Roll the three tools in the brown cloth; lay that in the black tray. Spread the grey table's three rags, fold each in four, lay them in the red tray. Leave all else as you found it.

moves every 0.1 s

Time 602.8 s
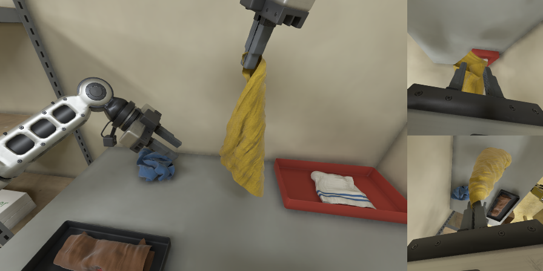C532 R521516338480595524533530410002e582480276 L483568340572570505508484598034e404556282 E494532

hold
hold
hold
hold
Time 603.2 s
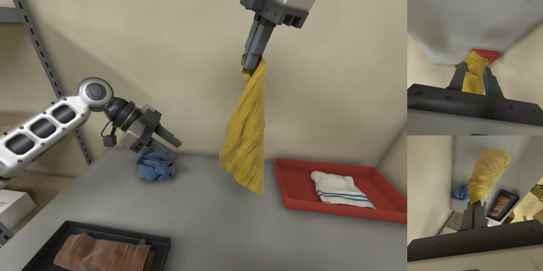C532 R521516338479595524533530410002e582480276 L483568340572570505508484598034e404556282 E494532

hold
hold
hold
hold
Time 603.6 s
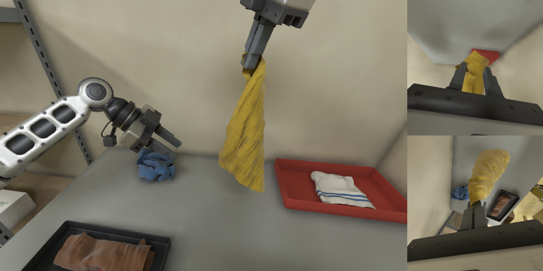C532 R521516338479595524533530410002e582480276 L483568340572570505508484598034e404556282 E494532

hold
hold
hold
hold
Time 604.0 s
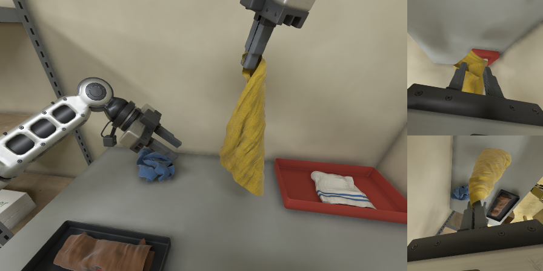C532 R521516338479595524533530410002e582480276 L483568340572570505508484598034e404556282 E494532

hold
hold
hold
hold
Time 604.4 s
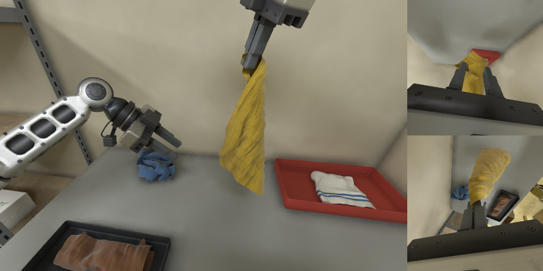C532 R521516338479595524533530410002e582480276 L483568340572570505508484598034e404556282 E494532

hold
hold
hold
R500500500501497499500 L500500500500500499500
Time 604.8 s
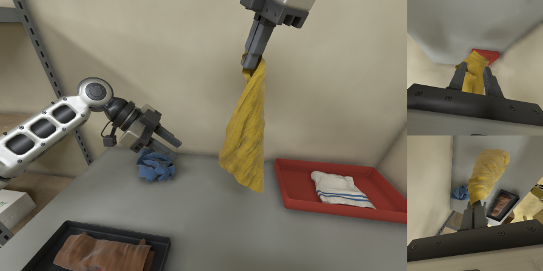C532 R521516338479595524534530411002e582480276 L483568340572569505508484598034e404556282 E494532

R500500500502493498500 L501499499499500499500
R501500500502491498500 L501499499499500499500
R501500501502490497500 L502499498499500499500
R501500501502488497500 L502499498499501498500
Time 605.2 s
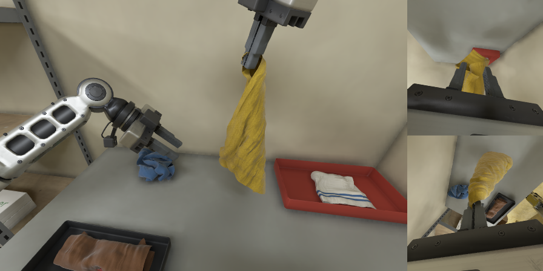C532 R521516338480595524547531417002e583481277 L484568339573568504508485599034e404556282 E494532

R500500501502487496500 L501498498
R501500501503487496500 L502498498499500498500
R501500500503486496500 L502499498499500498500
R501500500503485496500 L502499498
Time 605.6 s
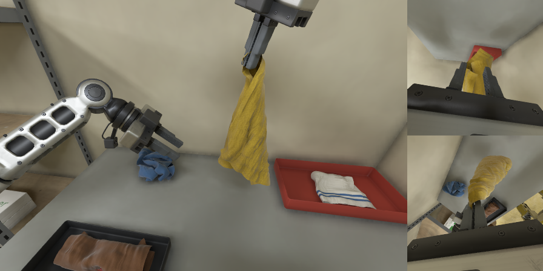C532 R521516338480595524564531430002e583482278 L484567338575566503509486599034e404557282 E494532

R501500501503484496500 L502499498499501498500
R501500501503484496500 L502498497
R501500501504484496500 L502499497499500498500
R501500501504483495500 L502498497499500498500
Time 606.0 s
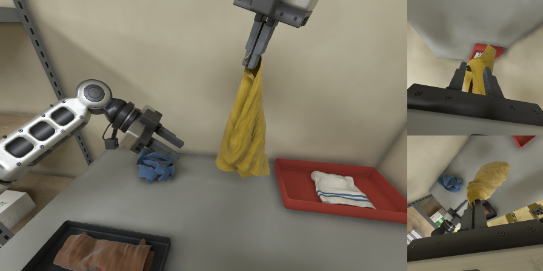C532 R522516339481595524581529449002e584483279 L485567337577564502509487599034e404557282 E494532

R501500501503482495500 L502498497499501497500
R501500501503482495500 L503498498499501497500
R501500501504483495500 L503498498499501498500
R501500500504483496500e501500500 L503498497499500498500
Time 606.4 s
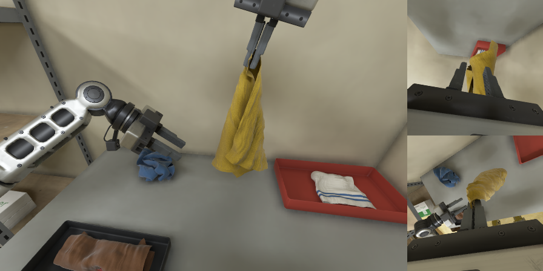C532 R522516339481595524593525473002e584485281 L486566336579562500510488599034e404558282 E494532

R501500500503482496500 L502498497499500498500
R501500500503482495500 L502498497499501498500
R501500501503482495500 L502498498499501498500
R501500501504483495500 L502499498499500498500
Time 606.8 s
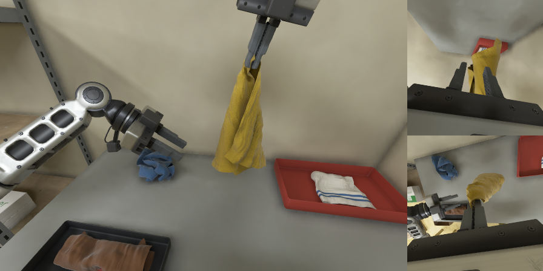C532 R522516339482595523598519499002e584486282 L487565335581559498510490599034e404559281 E494532

R501500501504483496500 L502499497499500498500
R501500501503484496500 L502498497499501498500
R501500501503484496500 L502498498499501498500e499499500
R501500501503485496500 L502498498499500498500e498499499
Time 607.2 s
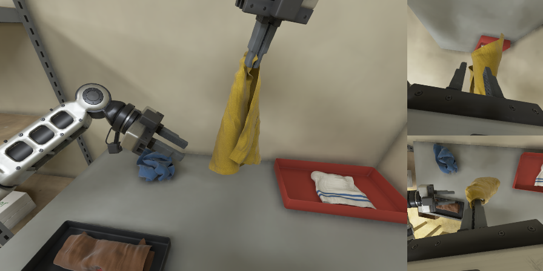C532 R523516340482595524596513524002e585487283 L488564334582557497510491599034e404559281 E494532

R501500500503485496500 L502498498499500498500
R501500500502486496500 L502499498499501498500
R501500501502487496500 L502499498499501498500
R500500501502488497500 L502499498499500498500
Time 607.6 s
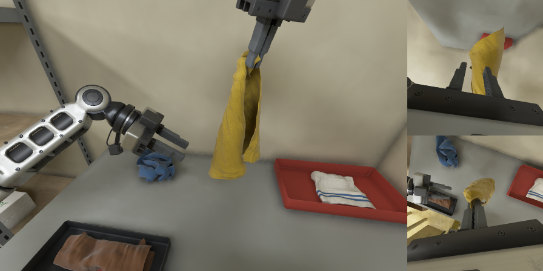C532 R523516340482596523590506543002e585488284 L489564333584554495511492599034e404560281 E494532

R500500500502489497500 L502499498
R501500500502490497500 L501499499499500499500
R501500500502492498500 L501499499
R500500500501495499500
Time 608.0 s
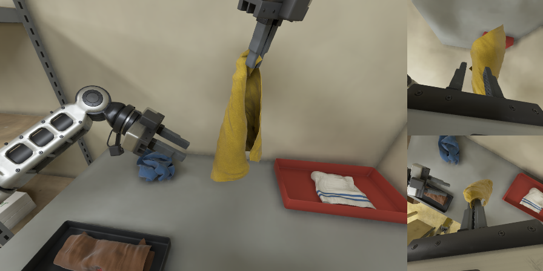C532 R523516340483596524584502555002e585489284 L489563333585553495511493599034e404561281 E494532

hold
hold
hold
hold
